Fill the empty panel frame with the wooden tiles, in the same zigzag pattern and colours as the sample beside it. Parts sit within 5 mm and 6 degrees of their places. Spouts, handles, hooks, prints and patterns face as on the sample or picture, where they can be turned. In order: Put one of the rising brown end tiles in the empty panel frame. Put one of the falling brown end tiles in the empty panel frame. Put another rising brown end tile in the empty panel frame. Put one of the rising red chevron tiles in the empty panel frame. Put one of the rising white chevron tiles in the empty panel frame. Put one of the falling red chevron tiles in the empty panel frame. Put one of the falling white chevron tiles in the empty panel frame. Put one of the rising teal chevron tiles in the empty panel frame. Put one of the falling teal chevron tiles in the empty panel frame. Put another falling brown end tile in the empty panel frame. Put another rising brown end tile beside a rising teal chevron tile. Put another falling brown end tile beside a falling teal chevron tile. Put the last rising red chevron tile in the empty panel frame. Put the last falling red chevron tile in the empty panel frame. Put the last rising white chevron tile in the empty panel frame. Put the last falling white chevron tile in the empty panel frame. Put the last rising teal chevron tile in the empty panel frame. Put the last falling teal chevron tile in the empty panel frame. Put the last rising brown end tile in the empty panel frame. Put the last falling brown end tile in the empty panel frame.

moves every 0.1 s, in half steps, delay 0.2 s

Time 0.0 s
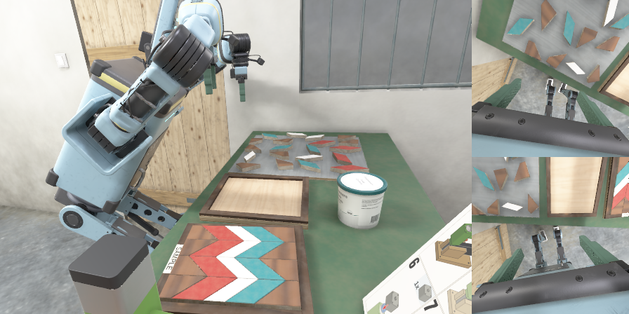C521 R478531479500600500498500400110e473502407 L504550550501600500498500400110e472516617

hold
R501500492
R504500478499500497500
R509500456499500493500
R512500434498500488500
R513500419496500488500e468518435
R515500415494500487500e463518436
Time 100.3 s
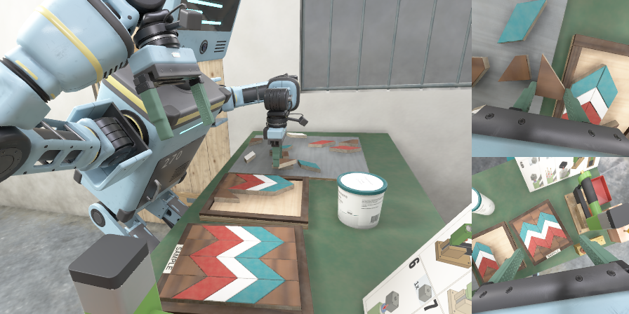C521 R480530365527594479457492410110e414522336 L528595475500600500472501404053e550542552

L427498425499498502500
L427498425
L425500425499498502500e486490384
L426500427
L428498428500498500500
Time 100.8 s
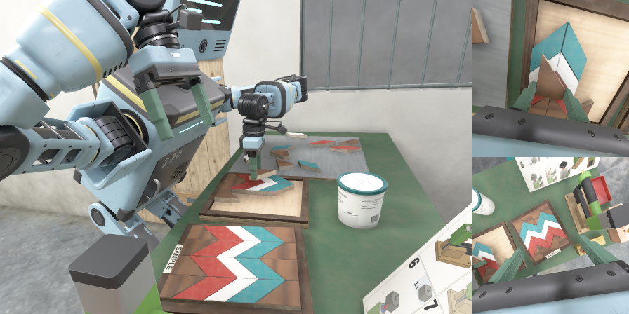C521 R480530365527594479457492410110e414522336 L508595455500600500473500404053e553541522

L427500425
L427500425498498499500
L432502434
L440504441
L457508457499498502500e465500447
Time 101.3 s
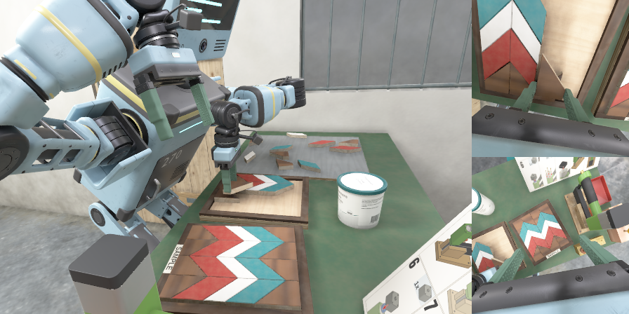C521 R480530365527594479457492410110e414521336 L488595436500600501475501403053e544539493

L473510472
L488506487
L495504496
hold
hold
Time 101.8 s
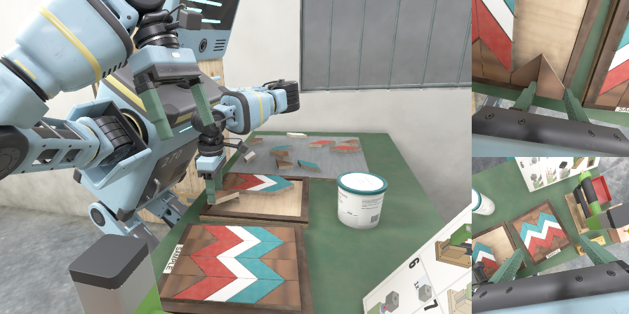C521 R480530365527594479457492410110e414521336 L479597427500600500476500403053e536540480

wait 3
L502502501
L502506501
L502510501500502500500
L500512500
L500510500
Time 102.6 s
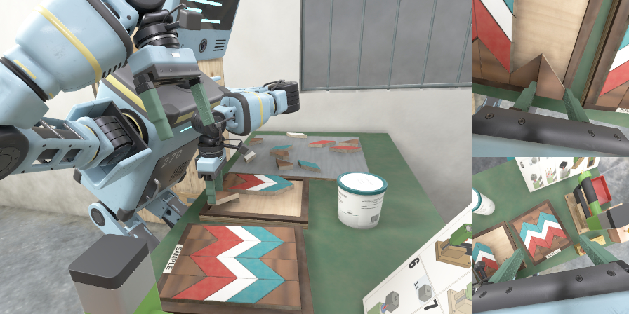C521 R480530365527594479457492410110e414521336 L479598427500600500476500403053e536540480

L501510503
L501510503
L499510502
L497508501
hold
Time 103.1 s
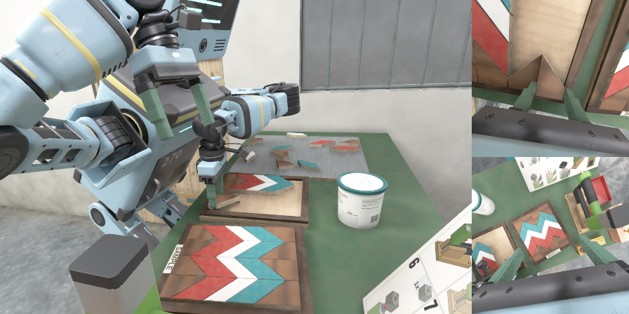C521 R480530365527594479457492410110e414521336 L480601428500600500476500403053e537542480

hold
hold
L500500500500500500506
hold
hold
L502494501
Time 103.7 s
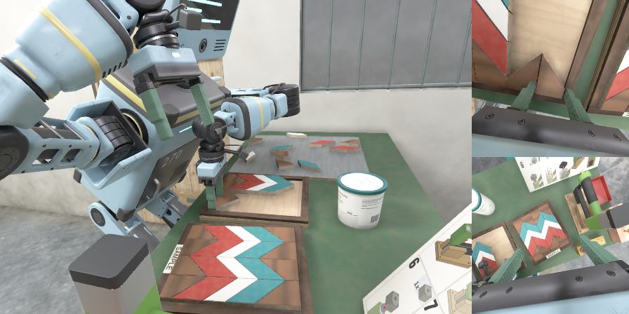C521 R480530365527594479457492410110e414521336 L479602428500600500475500403059e536542480

L503484503500500500506
L513478512500498500500
L523476522
L539482542500496500500
L558488560
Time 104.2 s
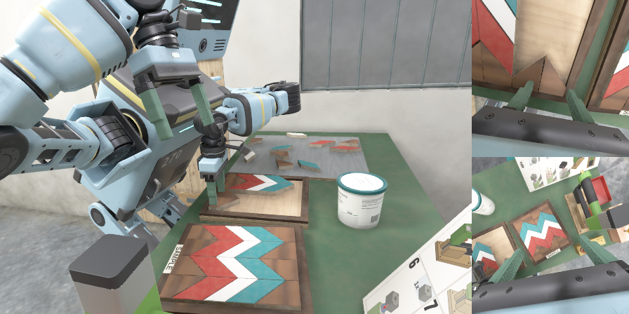C521 R480530365527594479457492410110e414521336 L481598430500600500476500403065e537541482

L568494572500496500500e545492591
L571498580500496500500
L570500582501496498500
L570500584503496499500
L565500584502496501500
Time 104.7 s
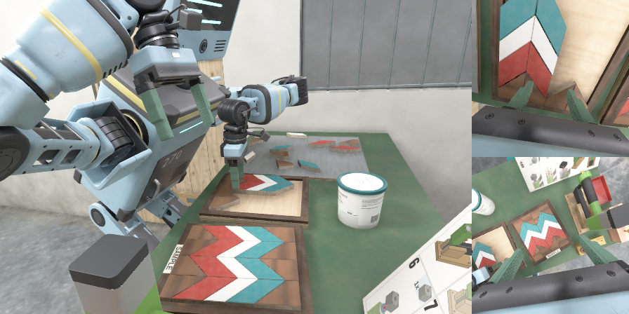C521 R480530365527594479457492410110e414522336 L498596447500600499480499402065e548539502

L565500586500496500500
L565502586e501502626
L562502587503496499500e491500624
L561500589e481502624
L559500590500496500500e468508623
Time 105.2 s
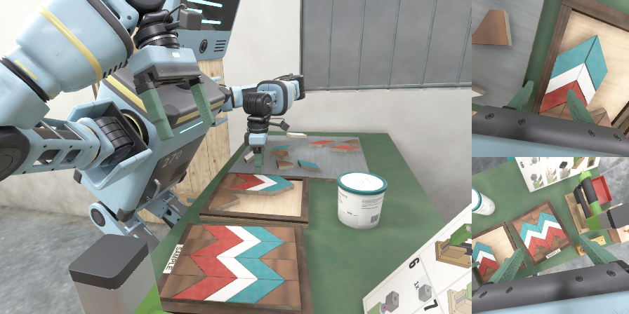C521 R480530365527594479457492410110e414522336 L516596470500600499483499402065e553541535

L558500592500496500500e458508625
L554500591500496500500
L555500595503496499500
L553500594503496499500
L548504590
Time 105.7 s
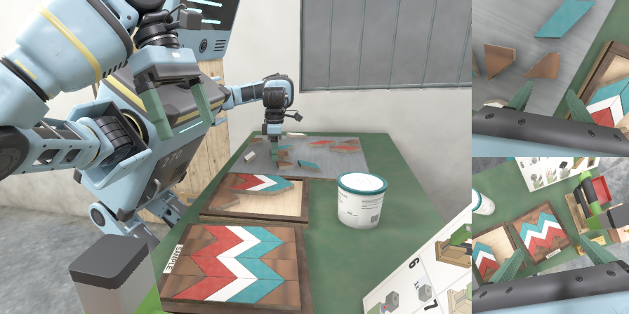C521 R480530365527594479457492410110e414522336 L531596495500600499486499401065e543543569

L542512584500496500500
L532518565
L521520543501496498500
L513518522
L505512509
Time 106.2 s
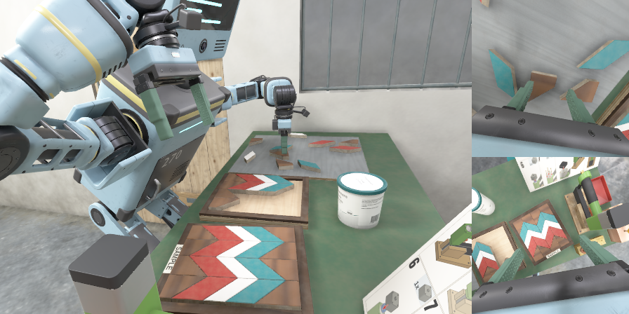C521 R480530365527594479457492410110e414522336 L541598515500600499489499401065e527546591

hold
hold
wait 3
L499504502
L499508504
L498510506
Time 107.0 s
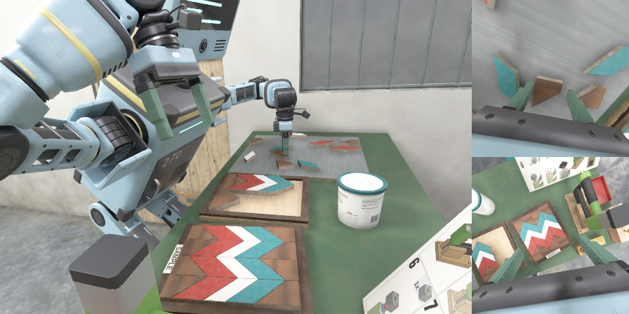C521 R480530365527594479457492410110e414522336 L543601518500600500490500400065e524547593

L499510504
L499512502
L500512500
L502508501
hold
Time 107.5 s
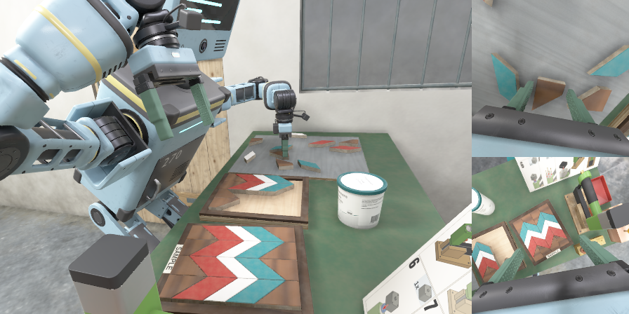C521 R480530365527594479457492410110e414522336 L543603519500600500490500400065e524548594

hold
L500500500500502500485
hold
hold
hold
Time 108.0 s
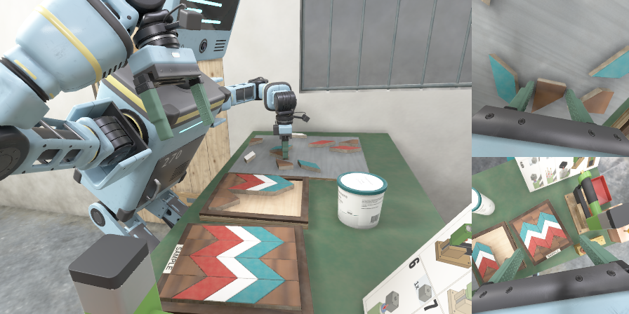C521 R480530365527594479457492410110e414522336 L543604519500600500490500401055e524548594

L498498499
L498490499500500500496
L500480500
L501470496
L500464489
L501470470500502500500e528486474
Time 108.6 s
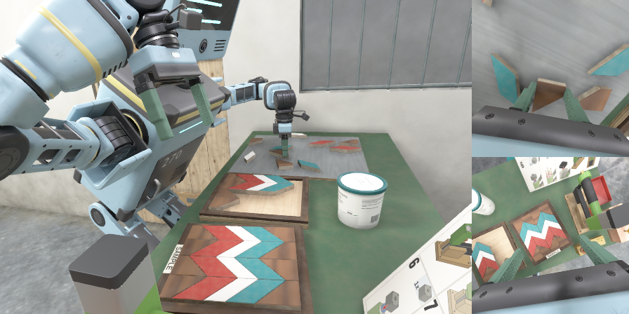C521 R480530365527594479457492410110e414522336 L543602519500600500489500401053e524548594

L501478449499506502500e544480460
L503486423502506501500e564482433
L501494406500506500500
L500500397
L500502397500504500500
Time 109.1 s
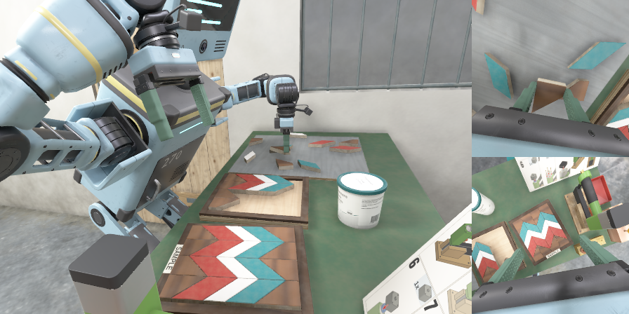C521 R480530365527594479457492410110e414522336 L543596511500600500487500401053e533544585

L502498399500506500500
L502498397498506499500e543490399
L502500399498506499500e534492399
L502500399498506499500e527496401
L501502406498506499500e518500406
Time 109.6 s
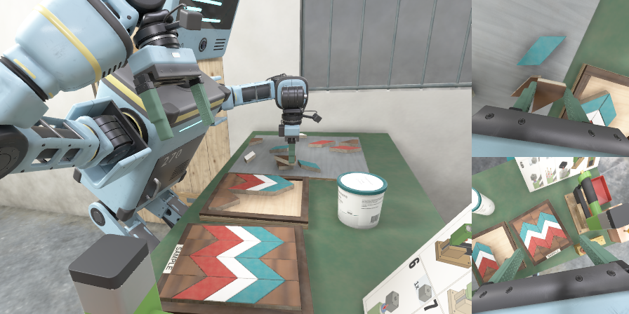C521 R480530365527594479457492410110e414521336 L543595480500600501482501402053e548543557

L500508418e511502418
L500510440500504500500e506502442
L500510461500504500500
L501506481
L500504494
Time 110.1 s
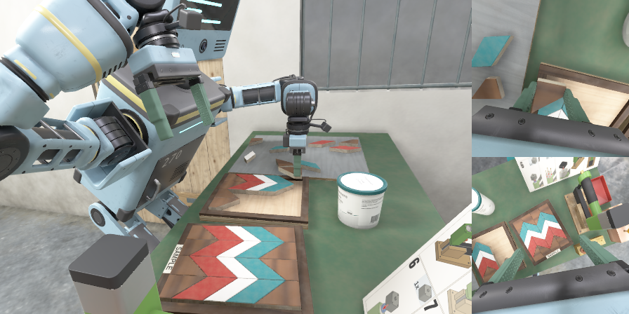C521 R480530365527594479457492410110e414522336 L543596457500600501477501403053e553542534

hold
hold
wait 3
L499500502
L497504501500502500500
L497508501
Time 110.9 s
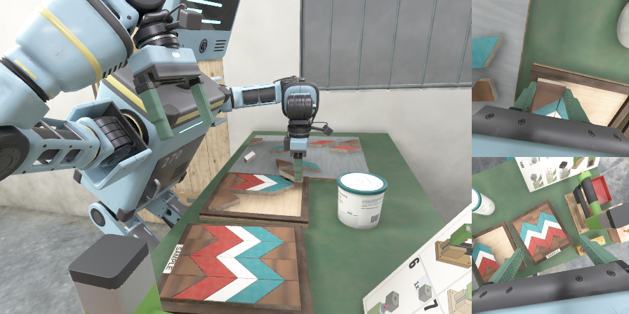C521 R480530365527594479457492410110e414522336 L543597455500600500476500403053e553543531

L498510499
L500510500
L499510497
L499510497
L498510499
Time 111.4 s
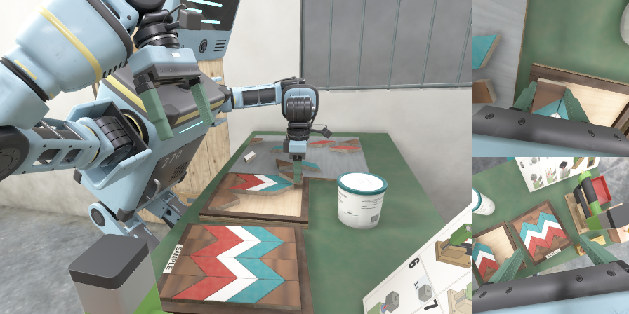C521 R480530365527594479457492410110e414522336 L543599455500600500476500403053e553544532

L500508500
L500506500
L500502500
hold
hold
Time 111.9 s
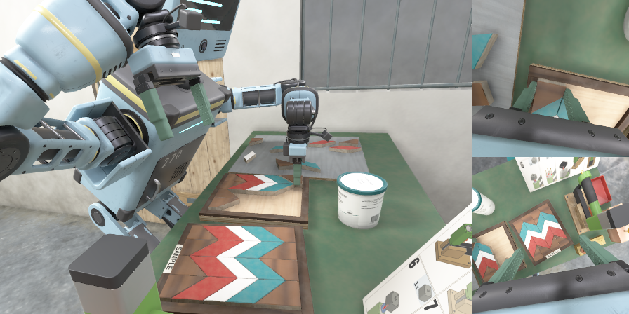C521 R480530365527594479457492410110e414522336 L543601455500600500476500403053e553545531

L500500500500500500510
L500500500500500500507
hold
hold
L500498500
L501490503
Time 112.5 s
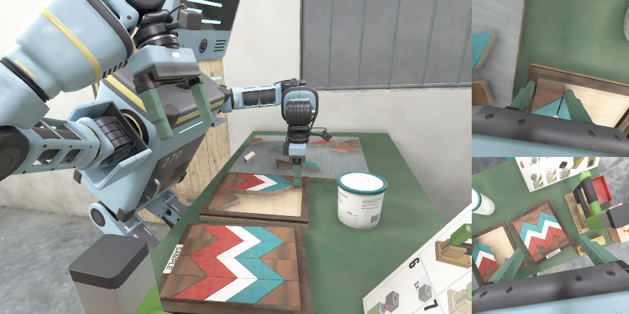C521 R480530365527594479457492410110e414522336 L543601455500600500476500403060e553545531

L506482507500502500505
L517478517
L530478532500502500500
L546484551500504500500
L558492566500504500500e491496570
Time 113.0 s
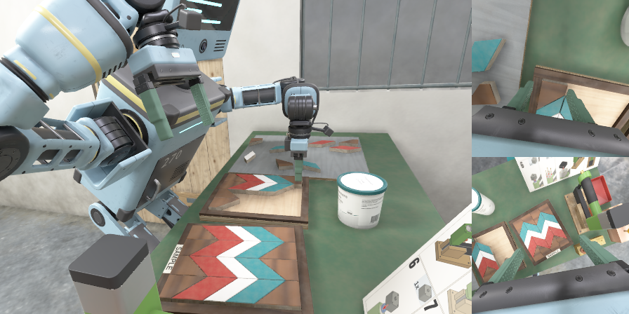C521 R480530365527594479457492410110e414522336 L545598457500600500475500403065e553544533

L566496576500504500500e487496575
L568498577500504500500e484498571
L570500578500504500500e484504562
L570502578500504500500e482506562
L570502578500504500500e482500551
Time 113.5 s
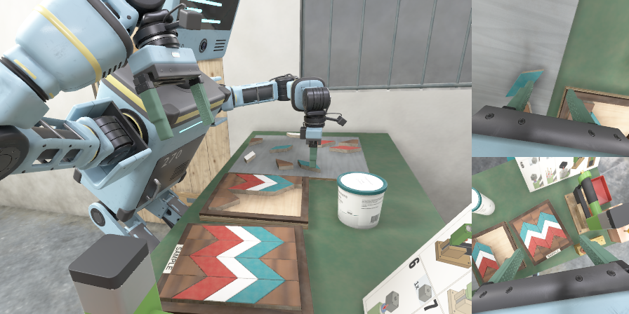C521 R480530365527594479457492410110e414522336 L560596474500600500471500404065e551543551

L570500578501504498500
L570500578501504498500
L569502580502504501500
L570500578500504500500
L570500578501504498500
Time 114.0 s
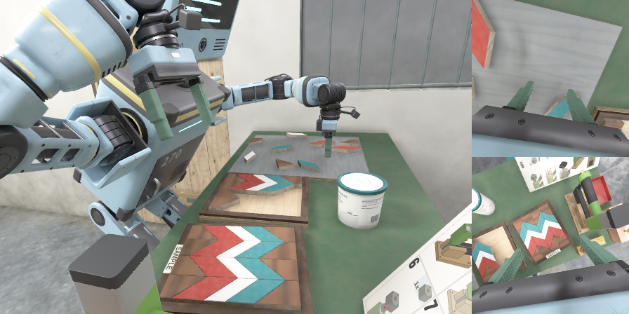C521 R480530365527594479457492410110e414521336 L581596497500600500467500406065e546544565

L570500578501504498500
L570500578500504500500e497496507
L570500578500504500500e499492502
L570500578501504498500
L570500578501504498500
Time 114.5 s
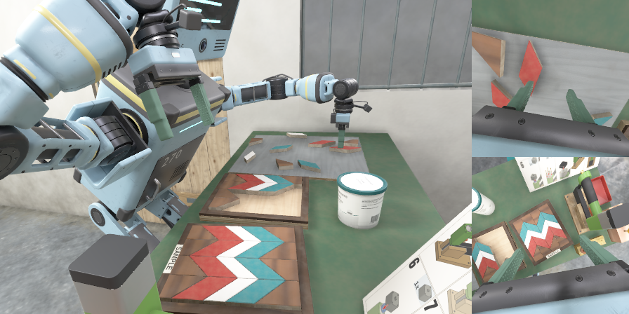C521 R480530365527594479457492410110e414521336 L600596518499600500464499407065e543545570

L568504577503504499500
L563510568501504498500
L554516558500504500500
L537520541500504500500
L523518522
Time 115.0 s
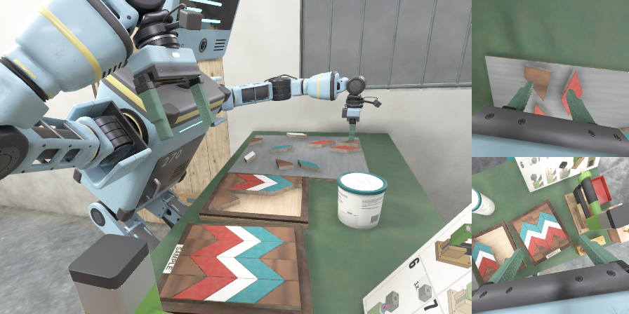C521 R480530365527594479457492410110e414521336 L616597536500600500460500408065e545545566

L513514512
L506510502
hold
hold
hold
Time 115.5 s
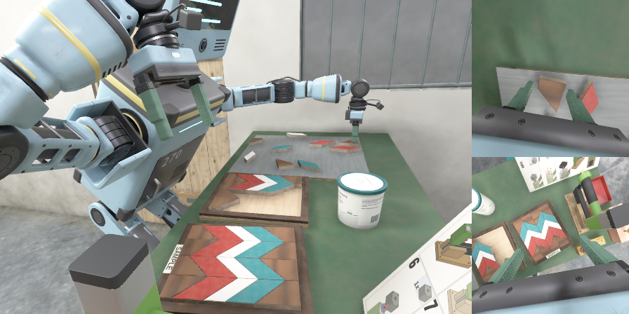C521 R480530365527594479457492410110e414521336 L623601543500600499459499409065e547547561

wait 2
L501506498
L501514498500498500500
L501516498
L501512498
hold
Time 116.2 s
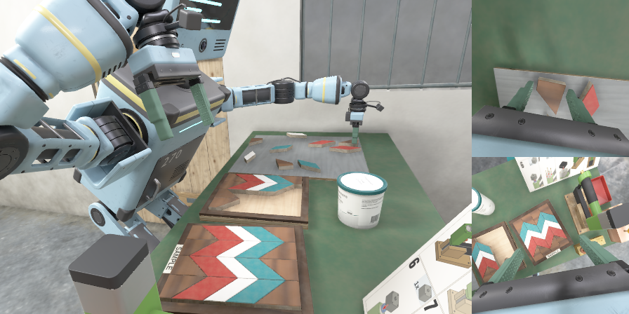C521 R480530365527594479457492410110e414521336 L623603542500600500460500409065e547548560

L500504500
L500502500500500500486
hold
hold
hold
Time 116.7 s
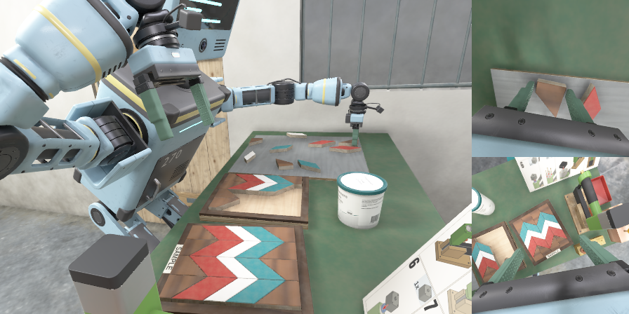C521 R480530365527594479457492410110e414521336 L623604542500600500460500409055e548549560

L500498500
L500490500500500500497
L498480499500500500497
L497470497
L492466493500498500500
L481470477e496480516
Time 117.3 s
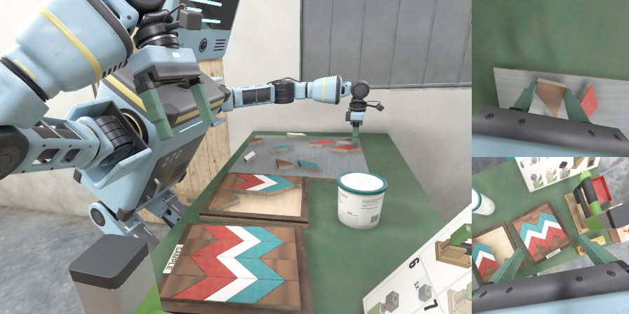C521 R480530365527594479457492410110e414521336 L622601542500600500460500408053e547548560

L468478461502496501500
L453486440500496500500
L443492428500496500500
L435498420500496500500
L434500417e493498512
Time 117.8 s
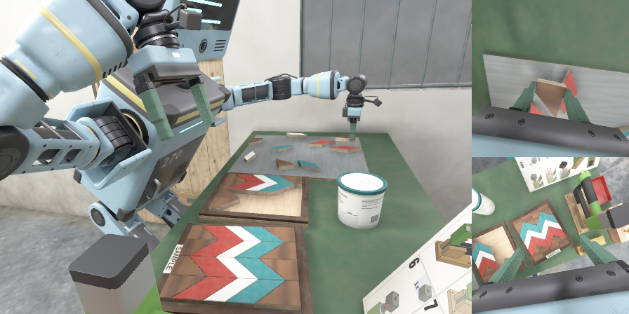C521 R480530365527594479457492410110e414522336 L614595532500600500462500407053e545544565

L435500420499496502500e500492500
L435500420
L436500418499498502500
L434500417499496502500
L435500420
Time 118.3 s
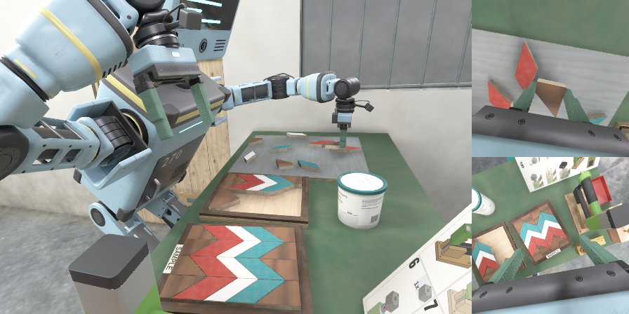C521 R480530365527594479457492410110e414521336 L598595513500600500465501406053e544544568

L435500420498498499500e514498471
L435500420500496500500e513490467
L437498421
L438498419499496502500
L435502420
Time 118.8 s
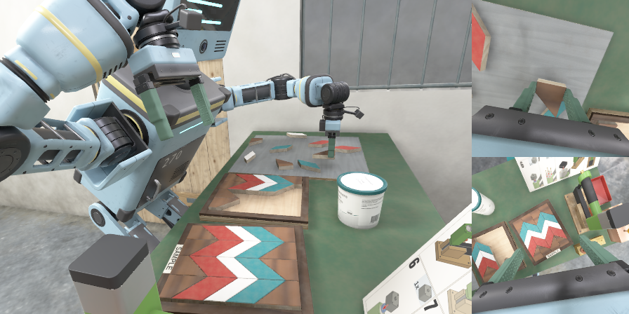C521 R480530365527594479457492410110e414522336 L579595489500600501468501405053e547544561

L435500420498496499500
L435500420e514494439
L435500420500498500500e512490432
L435498420499496502500e510496426
L437500421499496502500e506496425
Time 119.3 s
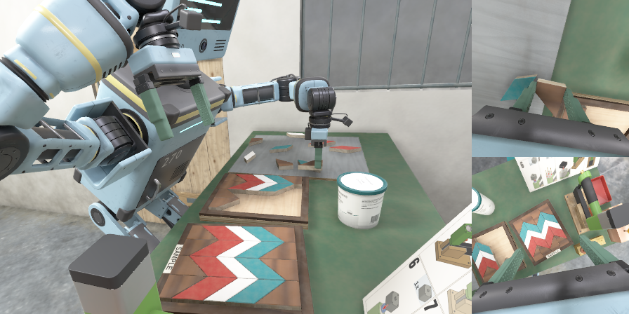C521 R480530365527594479457492410110e414522336 L561595467501600500471500404053e552543546

L437500421
L441502427500498500500
L448506436500496500500
L463508453498496499500
L477508471
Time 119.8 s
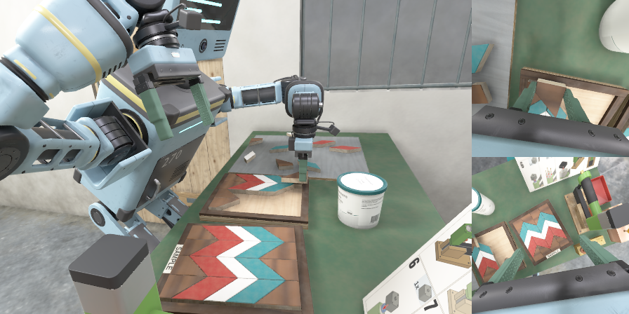C521 R480530365527594479457492410110e414522336 L546595448500600501474501403053e553542525

L488508487
L496504494
hold
L500500500
hold
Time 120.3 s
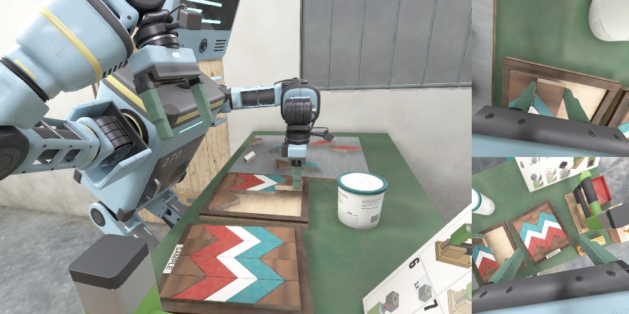C521 R480530365527594479457492410110e414522336 L540597441500600500476500403053e552543517

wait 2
L500502500
L500506500500498500500
L500508500
L500510500
L499512502
L499510504
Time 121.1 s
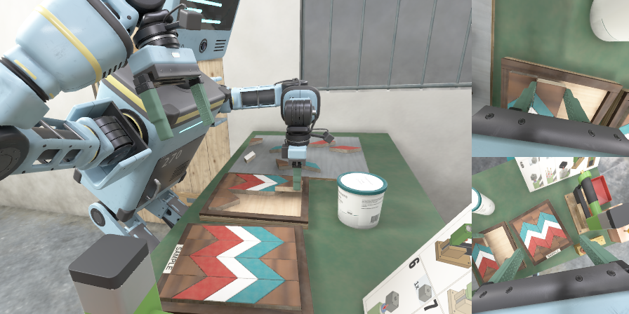C521 R480530365527594479457492410110e414522336 L540598441500600500476500403053e552544517

L499508504
L499508502
L499508502
L500504500
hold
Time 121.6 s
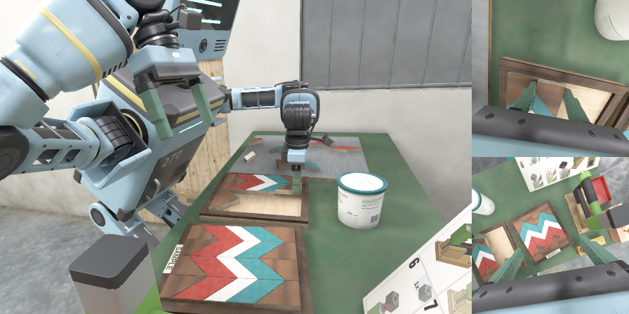C521 R480530365527594479457492410110e414522336 L540601441500600500476500403053e552545518

hold
hold
L500500500500500500506
hold
hold
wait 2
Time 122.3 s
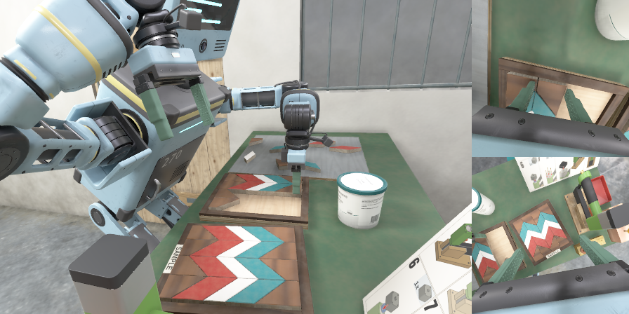C521 R480530365527594479457492410110e414522336 L540601441500600500476500403059e552546518

L502492501
L503484503499500502493e500486504
L511478515500502500500
L524478531500506500500
L540484551500508500500
L553490567500508500500
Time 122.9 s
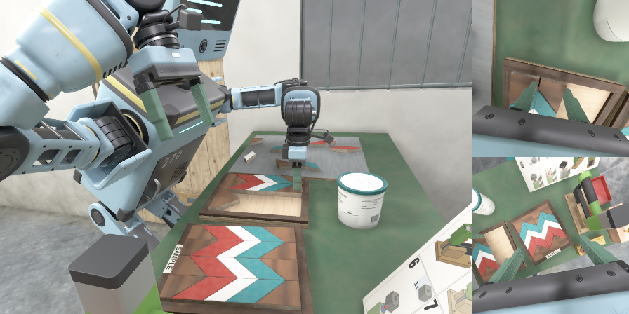C521 R480530365527594479457492410110e414522336 L541598443500600500476500403052e552543519

L562496577500508500500
L564500582500508500500e495496582
L564502582502508501500
L564500582502508501500
L566500583500506500500
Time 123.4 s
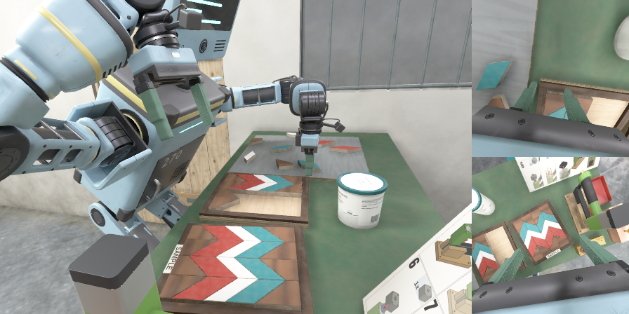C521 R480530365527594479457492410110e414522336 L555596460500600500469500405052e553543538

L566500583500506500500
L564500582501508498500
L564500582501508498500e483500553
L566500583500508500500e480494550
L564500582500508500500
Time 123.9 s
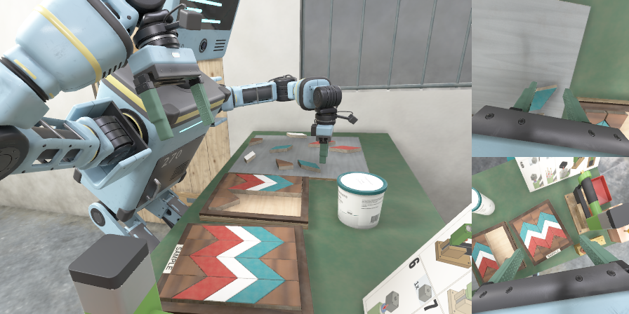C521 R480530365527594479457492410110e414522336 L571596480499600500463500407052e549545556

L565500580501508498500
L564506582502508501500
L564500582500508500500
L564500582501506498500
L558506575501506498500
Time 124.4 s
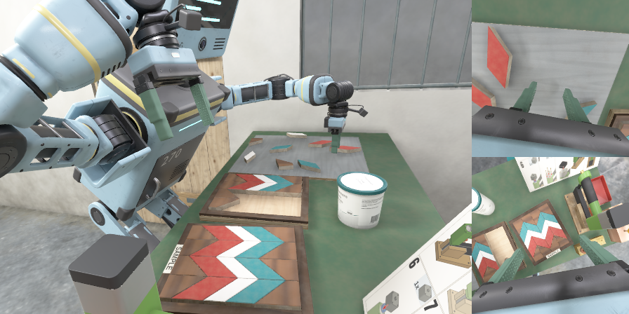C521 R480530365527594479457492410110e414521336 L590596504500600500455500411052e544545567

L551514566500508500500e501500503
L539520548502508501500
L525518529
L512514513501502498500
L504510506
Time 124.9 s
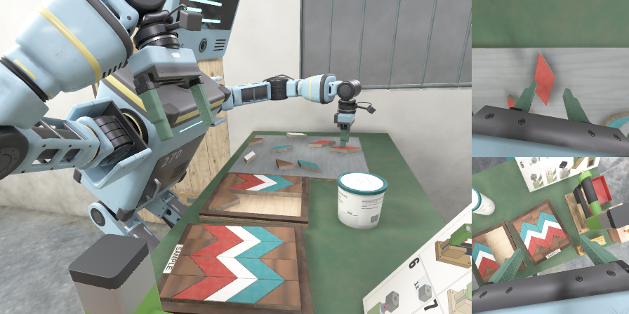C521 R480530365527594479457492410110e414522336 L604598522499600500450499414052e543546569

hold
L500502500
hold
hold
hold
L500508500
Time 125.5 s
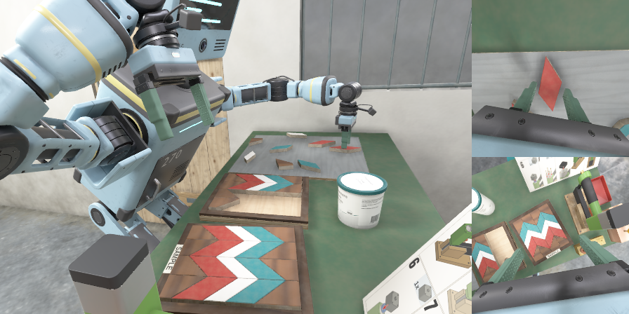C521 R480530365527594479457492410110e414521336 L606601525500600500448500414052e543547570

L499514502
L501516503
L500512500
L500508500
hold
hold
